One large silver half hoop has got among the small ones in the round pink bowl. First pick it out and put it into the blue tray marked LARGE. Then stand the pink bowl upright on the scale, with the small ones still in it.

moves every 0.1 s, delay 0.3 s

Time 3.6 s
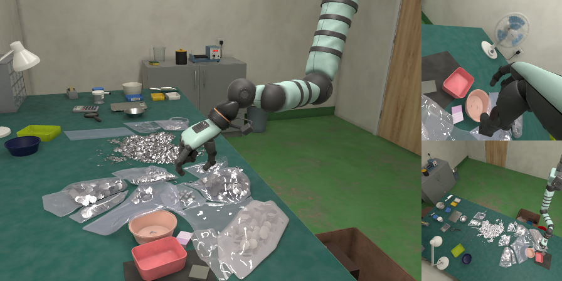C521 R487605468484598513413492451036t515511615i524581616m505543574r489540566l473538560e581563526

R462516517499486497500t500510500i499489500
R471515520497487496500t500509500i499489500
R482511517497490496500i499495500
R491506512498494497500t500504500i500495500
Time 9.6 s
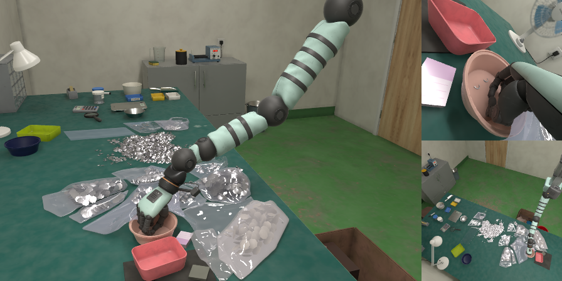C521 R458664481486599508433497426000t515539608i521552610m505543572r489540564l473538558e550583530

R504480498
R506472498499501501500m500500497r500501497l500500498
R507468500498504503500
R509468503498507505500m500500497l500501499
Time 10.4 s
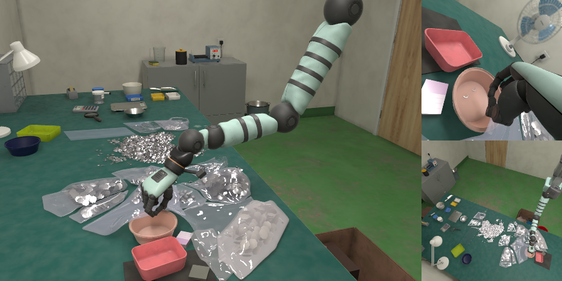C521 R461646481483598507429492430000t515539609i521552610m505544566r488541558l473538554e562590534

R509488544496513510500
R508494550496513509500
R507497553496513509500
R506497552497512509500
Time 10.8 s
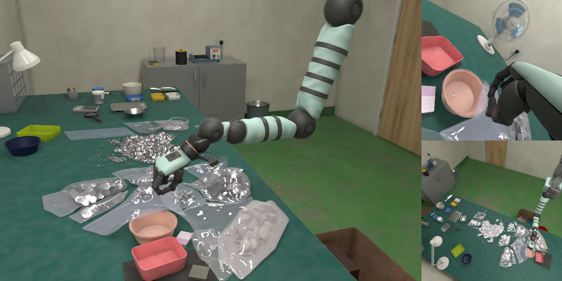C521 R466634491470595504418477447000t515539609i521552610m505544565r488542558l473539553e577597539

R506497552497512508500
R506498552496512508500
R506498552496512509500
R507498552497512509500
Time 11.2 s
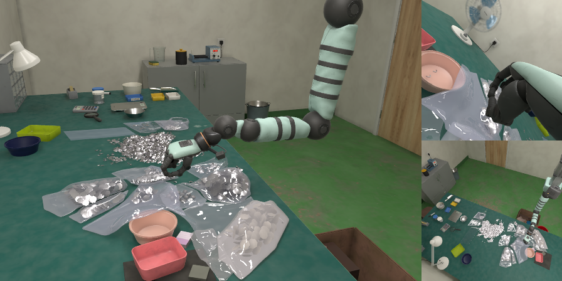C521 R469631514458591505414462465000t515539609i521552610m505544565r488542558l472539552e592600546

R506497551496512509500
R506497551496511508500
R506497552497512508500
R506497552496512509500
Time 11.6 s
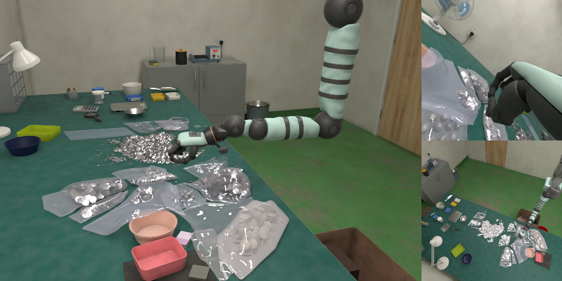C521 R471630537448585508415450484000t515539609i521552610m505544565r488542558l472539552e602601550

R506498551496512509500
R506498550497512508500
R506497546497511507500
R505498538497509506500
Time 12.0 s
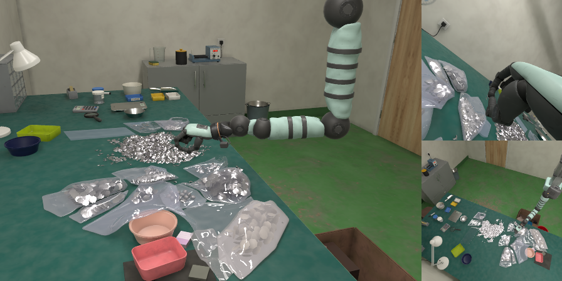C521 R473628560439578513421438502000t515539609i521552610m505544565r488542558l472539552e608600549

R503498527498506505500
R501499515499504503500
R500500506
R500500501
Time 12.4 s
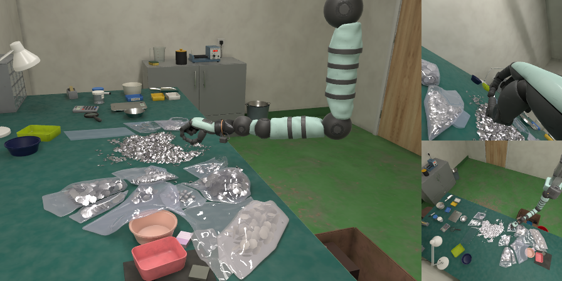C521 R476627582433572520431430519000t515539609i521552610m505544565r488542558l472539552e608600547

hold
hold
hold
B500497500
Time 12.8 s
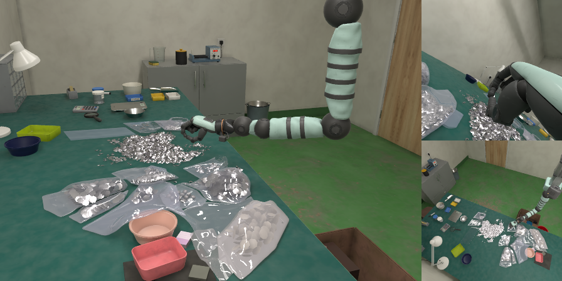C521 R476627585432571521433429521000t515539609i521552610m505544565r488542558l472539552e608600547

B500492500
B500487500
B500483500
B500479500
B500475500
B500471500
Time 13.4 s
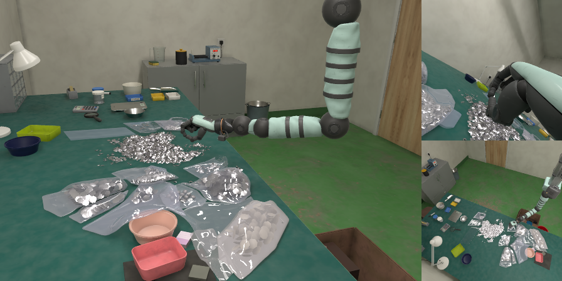C521 R475627588432571521433429521000t515539609i521552610m505544565r488542558l472539552e607600550

B500467500
B500463500
B500460500
B500457500
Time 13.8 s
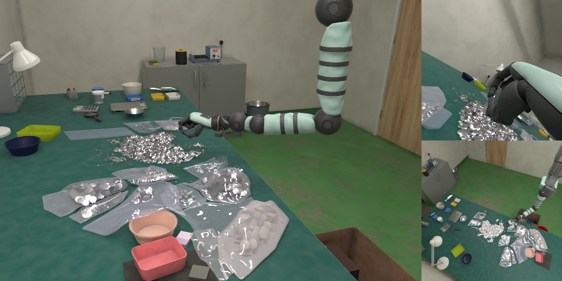C521 R472627598432571521433429521000t515539609i521552610m505544565r488542558l472539552e604600561

B500453500
B500449500
B500446500
B500444500
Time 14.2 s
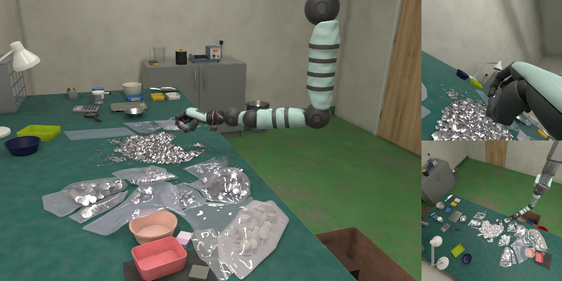C521 R467627615432571521433429521000t515539609i521552610m505544565r488542558l472539552e599600578

B500441501
B500439501
B500436500
B500434500
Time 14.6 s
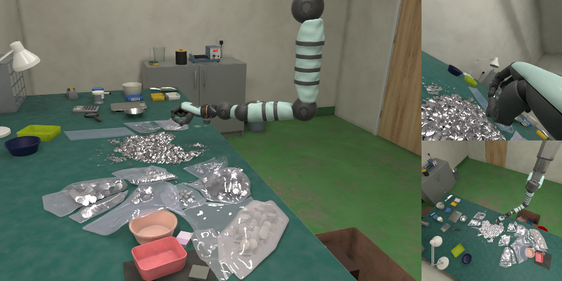C521 R460627638432571521433429521000t515539609i521552610m505544565r488542558l472539552e592600601

B500432500
B500431500
B500430500
B500429500
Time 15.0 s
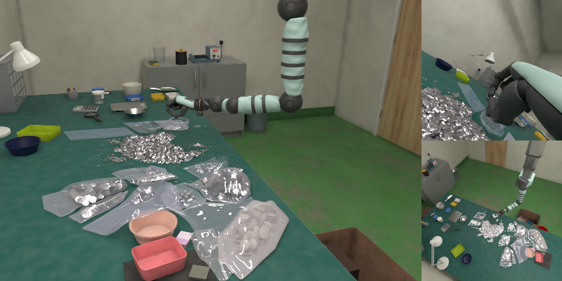C521 R451627665432571521433429521000t515539609i521552610m505544565r488542558l472539552e584600628

B500428500
B500427500
B500426500
B500426500
